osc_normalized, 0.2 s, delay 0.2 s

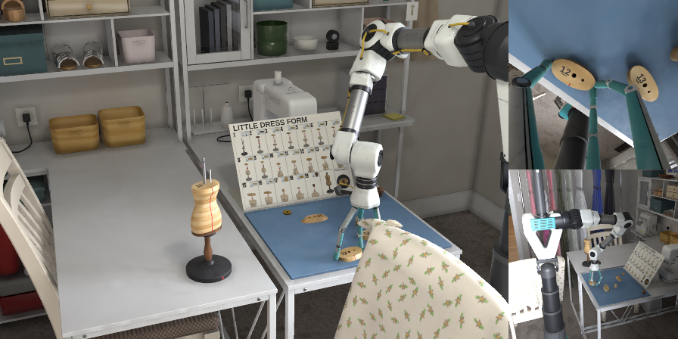R 205 -394 781, 0 0 -100, -98 -20 0, 59, tips 0 -95 199, 7 4 200, -5 3 200. Base. Camera 1000 980 1698, -30 -87 -39, -95 33 -1

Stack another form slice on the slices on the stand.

[0.000, 0.002, 0.057, 0.000, 0.000, 0.000, 0.53, 0.000, 0.000, 0.000, 0.000, 0.000, 0.000, 0.000, 0.000, 0.000, 0.000, 0.000, 0.000]
